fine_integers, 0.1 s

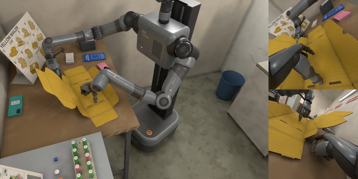R 599 -372 796, 5 31 -95, 41 86 30, 0, tips 35 78 95, 29 110 120, 6 40 65, -13 37 60. L 536 -84 825, 6 -5 -100, -12 99 -6, 58, tips 17 4 124, 28 -97 125, 6 -44 75, -13 -41 67. Base. Camera 908 673 1743, -48 -49 -72, -75 66 5
59927,-37175,79577,-6541,-30118,-4996,0,3516,7764,9491,2949,10961,12038,560,4030,6489,-1301,3747,5955,53586,-8404,82478,-1918,30769,-799,5833,1657,449,12395,2814,-9678,12503,560,-4390,7543,-1313,-4056,6667,0,0,0

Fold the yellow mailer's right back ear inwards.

59928,-37179,79576,-6538,-30120,-5000,0,3512,7769,9487,2992,10941,12111,560,4032,6479,-1281,3723,6005,54013,-8582,82259,-1123,31103,-462,5817,1644,443,12397,2834,-9682,12501,560,-4373,7581,-1305,-4066,6667,-3,0,2
